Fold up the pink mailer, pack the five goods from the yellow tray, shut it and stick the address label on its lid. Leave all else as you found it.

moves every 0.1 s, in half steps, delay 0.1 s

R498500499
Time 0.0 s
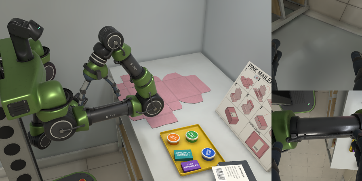C533 R458650474500600500590500543126t500425646i512574647m488574647e506672494 L395800626515588545412533465126t500575645i512426647m488426647e357754534

R498498499 L498498499
R498492499e500494500 L498492499e500492500
R498482499e500484500 L498482499e500484500
R498472499e500474500 L498472499e500474500
R498464499e500466500 L500464500e500464500
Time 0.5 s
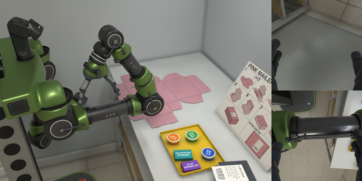C533 R458648474500600500590500543126t500425646i512574647m488574647e506670494 L395798626515588545412533465126t500575645i512426647m488426647e357752534

R498454499e500456500 L500454500e500454500
R498444499e500446500 L500446500e500446500
R497436498e500438500 L498436499e502442501
R497430498e500432500 L498430499e502442501
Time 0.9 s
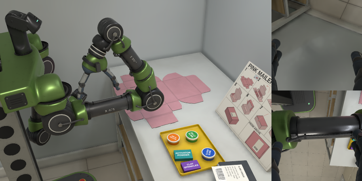C533 R458640474500600500590500543126t500425646i512574647m488574647e506662494 L395790626515588545412533465126t500575645i512426647m488426647e357745534

R498432499e500432500 L498430499e502442501
R498436499e500438500 L500436500e502442501
R498438499e500438500 L500436500e502442501
R498442499e499442502 L500442500e500442500
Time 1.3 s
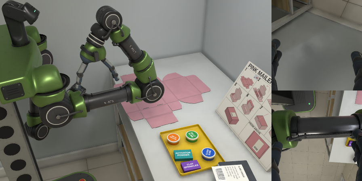C533 R458629473500600500590500543126t500425646i512574647m488574647e506652494 L395780626515588545412533465126t500575645i512426647m488426647e357736534

R498440499e499442502 L498440499e500442500
R497440501e499442502 L498440499e500442500
R497442501e500444500 L498442499e500442500
R497444498e500446500 L498444499e500442500
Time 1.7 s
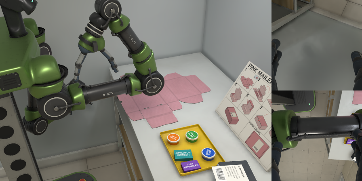C533 R458620474500600500590500543126t500425646i512574647m488574647e506643494 L395771626515588545412533465126t500575645i512426647m488426647e357727534

R497442498e500444500 L498442499e502442501
R498442499e500444500 L500442500e502442501
R498438499e500440500 L500438500e502442501
R498440499e500442500 L500440500e502442501
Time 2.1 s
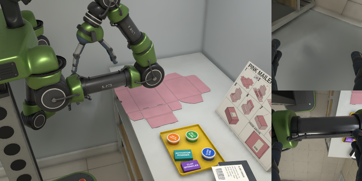C533 R458611474500600500590500543126t500425646i512574647m488574647e506634494 L395762626515588545412533465126t500575645i512426647m488426647e357718534

R498442499e500444500 L498442499e500442500
R498444499e500446500 L498444499e500442500
R498442499e500442500 L498440499e500442500
R497442498e500442500 L497440501e502442501
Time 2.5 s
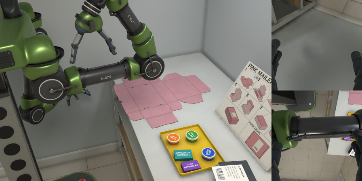C533 R458601474500600500590500543126t500425646i512574647m488574647e506625494 L395752626515588545412533465126t500575645i512426647m488426647e357709534

R497442498e500444500 L497442501e502442501
R497440498e500442500 L497442501e502442501
R498440499e500442500 L500440500e500442500
R498442499e500444500 L500442500e500442500
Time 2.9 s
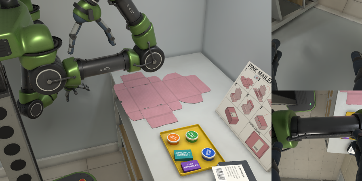C533 R458593473500600500590500543126t500425646i512574647m488574647e506616494 L395744626515588545412533465126t500575645i512426647m488426647e357700534

R498442499e499444502 L500442500e499442502
R498442499e499444502 L498442499e500442500
R497440501e499442502 L498440499e500442500
R496442500e500444500 L498442499e500442500
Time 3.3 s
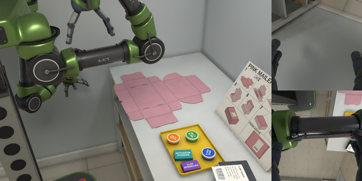C533 R458583474500600500590500543126t500425646i512574647m488574647e506607494 L395734626515588545412533465126t500575645i512426647m488426647e357691534

R497442498e500444500 L498442499e500442500
R497440498e500442500 L498440499e500442500
R498440499e500442500 L498440499e500442500
R498440499e500444500 L498440499e500442500
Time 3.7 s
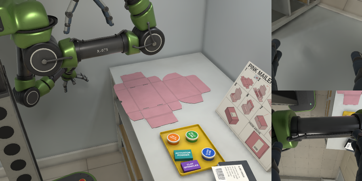C533 R458574474500600500590500543126t500425646i512574647m488574647e506598494 L395725626515588545412533465126t500575645i512426647m488426647e357682534

R498444499e500446500 L498444499e500442500
R498448499e500450500 L498448499e500442500
R497454498e498456499 L498454499e500442500
R497462498e500464500 L498462499e500452500
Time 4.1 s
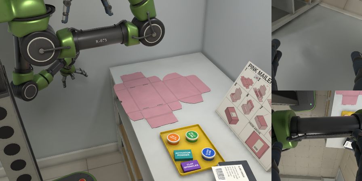C533 R458567474500600500590500543126t500425646i512574647m488574647e506590494 L395718626515588545412533465126t500575645i512426647m488426647e357673534

R497472498 L498472499e500466500
hold
hold
hold
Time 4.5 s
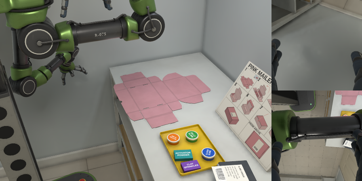C533 R458564473500600500590500543126t500425646i512574647m488574647e506587494 L395715626515588545412533465126t500575645i512426647m488426647e357669534

hold
R518500509488500528500 L515492514506492494500
R538502519474502554500 L533486527511486486500
R554506526459504578500 L549482539516480482500
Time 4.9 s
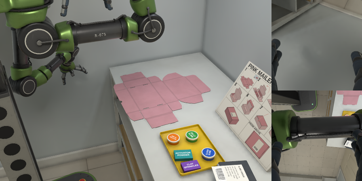C533 R460564474489599495590512543126t500425646i512574647m488574647e505593494 L397714628516586548414536463126t500575645i512426647m488426647e357669535

R558510528452504586500 L557480545515478479500
R555510525446504587500 L559478546516476477500
R550506522443504585500 L558478543515474476500
R547500519440502583500 L557476540516474474500
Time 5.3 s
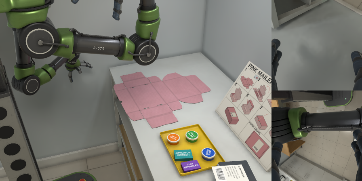C533 R468565478446579471573561530126t500425646i512574647m488574647e498616493 L406711635519580557424549457126t500575645i512426647m488426647e360670541

R548496520439498580500 L559476538514472473500
R555492522436496578500 L560476537513472475500
R561488526434492577500 L561476535511472474500
R571486530434488577500 L561478531511472474500
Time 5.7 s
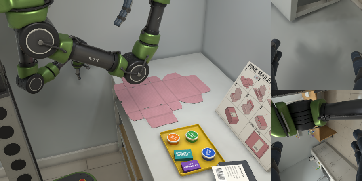C533 R476563481421536451540592504126t500425646i512574647m488574647e488634491 L415707641520573565439561450126t500575645i512426647m488426647e363672546

R580484535434484577500 L560478528510472473500
R590486541434478577500 L560478525507472474500
R598490546434474577500 L558476524507472474500
R608496553437472576500 L558478520504472474500
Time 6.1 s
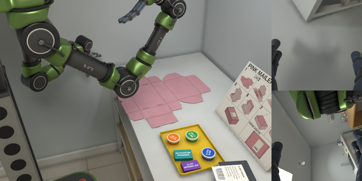C533 R489559486423483439501596472126t500425646i512574647m488574647e478646488 L425704646519567572456571445126t500575645i512426647m488426647e366672552

R618504561438470577500 L561480516502472473500
R628516567442466579500 L560480513501472472500
R636528572443464580500 L559480511501472472500
R643544576447462582500 L559480508500470474500
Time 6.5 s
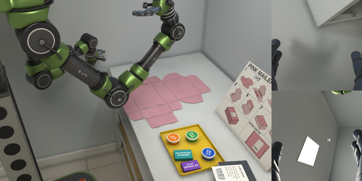C533 R509559496450436441472576442126t500425646i512574647m488574647e468655484 L434701648517564575475576440126t500575645i512426647m488426647e371673557

R646560580451462583500 L558482505498470473500
R646578583456462586500 L560482502495470474500
R645594585461462586500 L559484499495472474500
R639612583464464588500 L559484496492472474500
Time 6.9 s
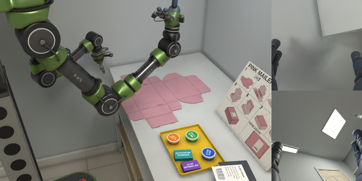C533 R536571511503410457459538417126t500425646i512574647m488574647e459661481 L445698649513563577499577437126t500575645i512426647m488426647e375673561

R634626580467466588500 L559486492491472476500
R623638576472468588500 L558486489490472475500
R612650569475472586500 L561488486489470477500
R598660563479476588500 L560488483487472475500
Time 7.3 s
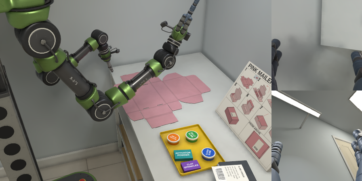C533 R555590522544415473462510408126t500425646i512574647m488574647e453664478 L453696647509565575516573434126t500575645i512426647m488426647e380672565

R586662555481480584500 L557490484486472477500
R562634541486486569500 L545490483488478481500
R539598524491492549500 L532492487492484486500
R522568514495494535500 L521494489494490491500
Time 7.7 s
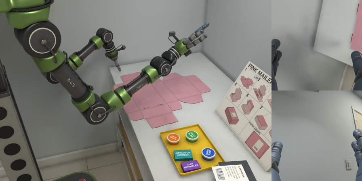C533 R568614530577438485471488405126t500425646i512574647m488574647e449666477 L461695645506569572533566433126t500575645i512426647m488426647e385671568

R513552510495496527500 L515496491495492492500
R511546509497498524500 L515496491494494494500
R512544507496498521500 L514498490496494495500
R512546507498498522500 L512496491496494495500
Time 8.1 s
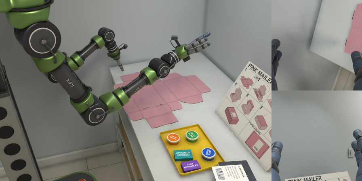C533 R570621531584447487474483405126t500425646i512574647m488574647e448667476 L463695644506571570537563432126t500575645i512426647m488426647e387671569

R512550507497498524500 L515498491496492495500
R514588508494500541500 L526494485492488490500
R515632509491500560500 L540494477488482485500
R510670506488504580500 L552490469483476482500
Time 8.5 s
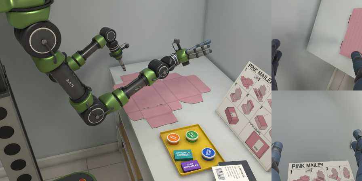C533 R573634533592463489479476405126t500425646i512574647m488574647e446667476 L467695642505573568544559432126t500575645i512426647m488426647e389671570

R501688498488508589500 L558490463478474482500
R482692487486514595500 L558492458477474481500
R465690474485520597500 L559490454476474483500
R444674461484528598500 L557490453476474483500
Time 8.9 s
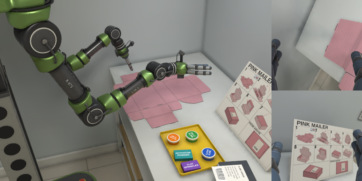C533 R572664532598509484489461408126t500425646i512574647m488574647e445667476 L476694636503580559559547434126t500575645i512426647m488426647e394669572

R427656450482534597500 L558490451474476484500
R410626440479542595500 L557490450476476485500
R397598434477546591500 L556488447475478487500
R385560431473552586500 L553488444475478487500
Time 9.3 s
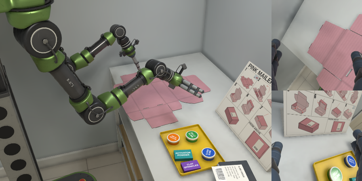C533 R560688524577552464495448414126t500425646i512574647m488574647e447666479 L485693628502587549570533437126t500575645i512426647m488426647e400667573

R382526432471554581500 L552488445475480487500
R407504450475544560500 L538492458480484490500
R443494470484528537500
R473494486
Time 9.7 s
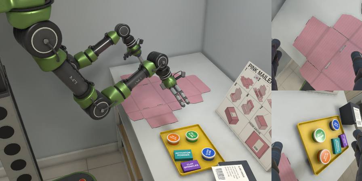C533 R544692515545568442496436423126t500425646i512574647m488574647e451664483 L492691621503592539577522441126t500575645i512426647m488426647e403666574

hold
hold
hold
hold
hold
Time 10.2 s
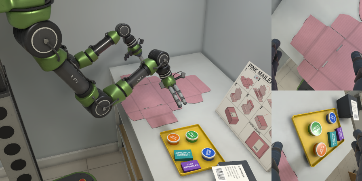C533 R543692514541568440496435424126t500425646i512574647m488574647e452663484 L492691620503592538578521441126t500575645i512426647m488426647e404666574

R498496499
L497498498
hold
hold
hold
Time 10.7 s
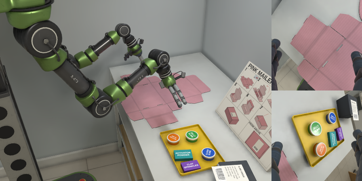C533 R543691514541568440496435424126t500425646i512574647m488574647e452663484 L492691620503592538578521441126t500575645i512426647m488426647e403666574

hold
B498507495
B495521484
B492536473
B490547464
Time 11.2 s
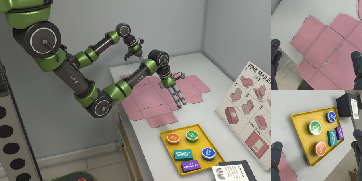C533 R539692512538569438493436424126t500425646i512574647m488574647e447663487 L493691620505592538575522438126t500575645i512426647m488426647e401666579

B489554460
B489556459
B490551462
B492541469
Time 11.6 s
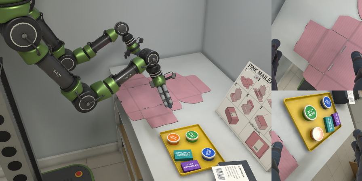C533 R526691514532568434485435425126t500425646i512574647m488574647e431663498 L491691626509592537569521430126t500575645i512426647m488426647e397666594

B495527479
hold
hold
hold
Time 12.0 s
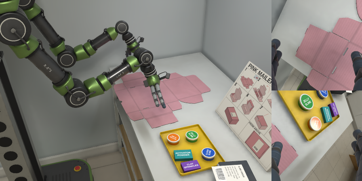C533 R522691514528568433481435426126t500425646i512574647m488574647e427663501 L493691628511592537565521427126t500575645i512426647m488426647e397666599

hold
hold
hold
hold
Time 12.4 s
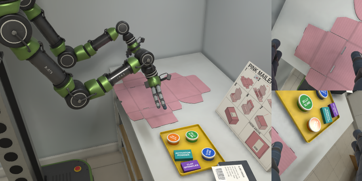C533 R522691513528568433481435426126t500425646i512574647m488574647e427663501 L493691627511592537565522427126t500575645i512426647m488426647e397666599

hold
hold
hold
hold
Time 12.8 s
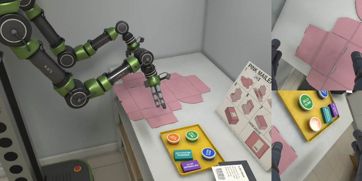C533 R522691513528568433482435426126t500425646i512574647m488574647e427663501 L492691627511592537565521427126t500575645i512426647m488426647e397666599

hold
hold
R535496519500496500500 L509510539500496500500
R572496540500492500500 L522524579500492500500
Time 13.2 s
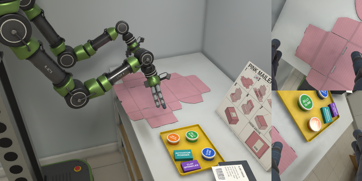C533 R522691514528568433482435426126t500425646i512574647m488574647e428663501 L492691628511592537565521427126t500575645i512426647m488426647e397666599

R604498557500488500500 L531538613500488500500
R612510562500488500500 L533552621500488500500
R592540552501490498500 L525576600
R562568536501492498500 L516592569501494498500
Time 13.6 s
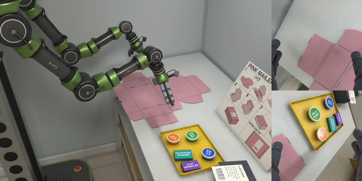C533 R537692522532568434486435426126t500425646i512574647m488574647e441653508 L497698643508593537569522431126t500575645i512426647m488426647e403662606

R532566517 L506578536
hold
hold
hold
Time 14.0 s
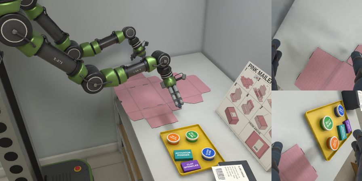C533 R543701525533568435487435425126t500425646i512574647m488574647e444650510 L499709650508592537570521432126t500575645i512426647m488426647e403662607

hold
hold
R492514502 L488514500
R483528504 L480528502500498500500
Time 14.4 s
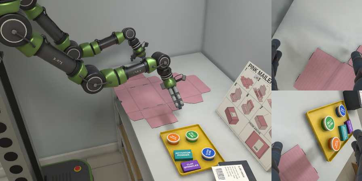C533 R543701525534568435487435425126t500425646i512574647m488574647e444651509 L499709650508592537570521432126t500575645i512426647m488426647e402662607

R478540505500498500500 L473538502
R476542504 L473540502
R480538502 L477536500
R484530499 L480532497
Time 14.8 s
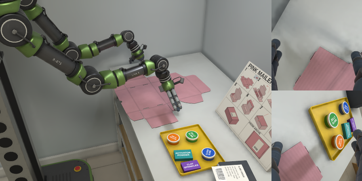C533 R540707526534568435488435425126t500425646i512574647m488574647e442652509 L496715651508592537571521433126t500575645i512426647m488426647e399664606

R480520495 L482520496
R472512488503500499500 L481510493
R460512470511500502500 L476504490
R449516452521502504500 L470502484
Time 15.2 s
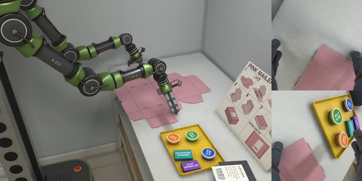C533 R537710525535569437487437423126t500426646i512574647m488574647e438655507 L493718650508592537571521433126t500576645i512426647m488426647e396665605

R443518439529504506500 L464502475
R439520434532504508500t500498499 L459502468
R436522432531506507500 L457502464t500498501
R436522432532506506500 L456502461501502503500
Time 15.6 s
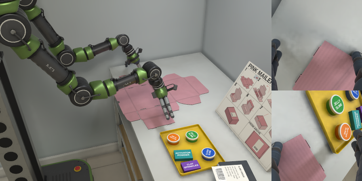C533 R530712518533579448487449415126t500424645i512574647m488574647e428663498 L488718647509592537571520433126t500576645i512426647m488426647e391668602

R433522433530508504500 L457502459501504503500
R434520436528508503500t500502501 L457502459t500498501
R439518443524508503500 L460502459501506503500
R445516452521508501500 L461502460501506503500
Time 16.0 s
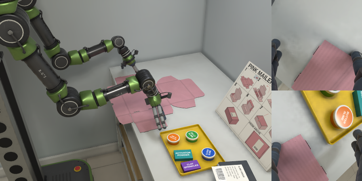C533 R520715509530587461484464408126t500423644i512574647m488574647e417669490 L482718641509592537570520432126t500575645i512426647m488426647e384670599

R453514462518508502500t500503502 L465502462501508503500
R459512468515506502500 L470502465501508503500
R464512471513506501500 L474502470501508503500
R467512473511506502500t500503501 L479502473501508503500t500499500
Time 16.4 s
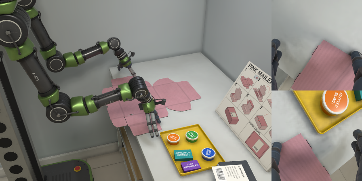C533 R512717503528591471480476405126t500424645i512574647m488574647e409671486 L476718635510593537568520429126t500575646i512426647m488426647e379671596

R475508480 L484502481
Rt500504501
R491504492
hold
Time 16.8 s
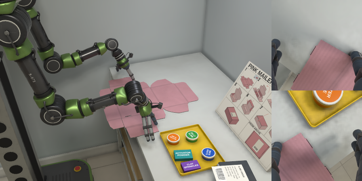C533 R510718501527592473478479405126t500425645i512574647m488574647e406671485 L475718633511593536566520428126t500574646i512426647m488426647e377672595

hold
R502472513500492500500 L503488502t500501500
R502446527502484497500 L512472507502500501500
R495442539504472493500 L518458513
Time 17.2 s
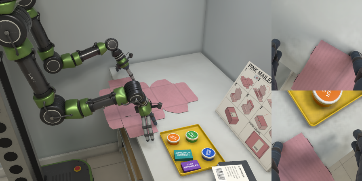C533 R510715502528592475481479404126t500427646i512574647m488574647e406671485 L475717633511593536566521428126t500575646i512426647m488426647e377671595

R480460544508462491500t500499500 L523452516
R464482543508456491500t500498499 L527460521498502499500
R457496544511454490500t500498499 L533470523497504498500
R453504542511454490500 L538482526495506497500
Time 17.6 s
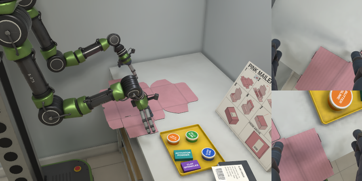C533 R506711509537592485501484401126t500426646i512574647m488574647e402672485 L480711636511593536565520427126t500575646i512426647m488426647e383670598

R456506541514454490500 L543488526496508495500
R454508540514452490500 L544494527496510495500
R454508540514452490500 L544500527496512495500
R454506540512452488500 L544504527494512494500
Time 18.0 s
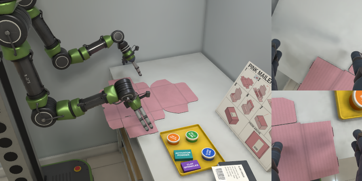C533 R500712516544590501525489404126t500425645i512574647m488574647e395673484 L487710640515593533562517424126t500575646i512426647m488426647e389668601

R454508540511454490500 L546508528494512494500
R456506541512454488500 L546510528494512494500
R456508541512454491500 L546510528493512493500
R456508541514452490500 L546510528493512493500
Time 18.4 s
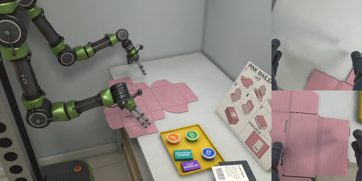C533 R493713523547586518547493412126t500425645i512574647m488574647e391673483 L494711645519594529558513419126t500575646i512426647m488426647e396665606

R456508541512452491500 L544510527493512493500
R455514538512454491500 L544510527494512494500
R459520536511458490500 L546508528494512494500
R470530526509468494500 L546510528494512494500
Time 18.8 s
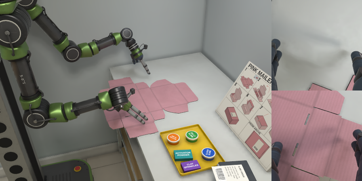C533 R486715530544582536569495428126t500425645i512574647m488574647e389673483 L502714649524594523552508415126t500575646i512426647m488426647e402661610

R483534516507480497500 L546510528494512494500
R491538506 L544510527493512496500
R497538501503496502500 L543508526493512496500
R498528499 L531504519
